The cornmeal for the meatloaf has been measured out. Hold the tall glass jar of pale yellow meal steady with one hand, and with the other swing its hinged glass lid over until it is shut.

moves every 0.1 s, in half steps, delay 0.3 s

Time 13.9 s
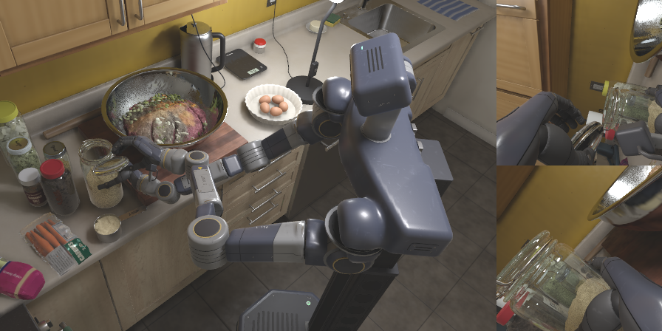C547 R403771480403507478478500598096t515489622i521611620m504609624r487609621l472607600e528746486 L429734463417553484547552429037t516480624i521428625m504427625r488427622l473424609e498702375

L490484517464500501500t500489498i500503499m500499500
R502498500 L490486517464502501500t500488498i500504499m500502500
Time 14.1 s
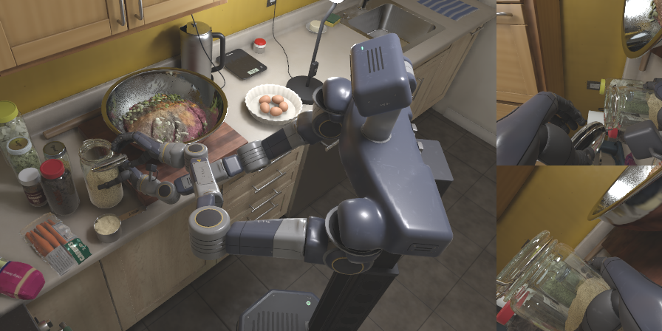C547 R403771480403507478478500598096t515489623i521611620m504609624r487609620l472607600e528746486 L428732464417550477547543423035t516480625i521431625m504430625r488430622l472427609e497698379

Rt498521503i500492503r501493502 L490490517464504503500t500489498i500504499m500503499r500501500l500501500
L488492518464504503500t500495500i500504500m500502500r500502500l500502500
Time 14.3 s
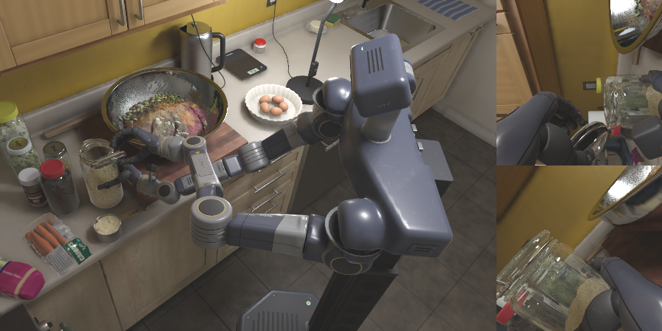C547 R403771480403507478478500598096t515489623i521611620m504610624r487609620l472607600e528747486 L426730466417545469547529416032t515478624i521432625m504428625r488433622l472431609e498693386

L488494518464506503500m500502500r500503500l500503500
L488496516464506503500t502496499i500506499e513488539
